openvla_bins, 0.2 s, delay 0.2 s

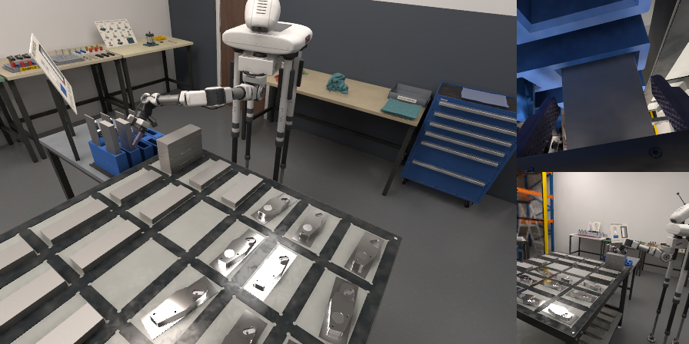R -647 -159 1418, -44 89 -8, 83 37 -42, 96. Base. Camera 820, 6 -81 -58

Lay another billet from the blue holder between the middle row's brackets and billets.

128 128 128 128 128 128 130 128 128 128
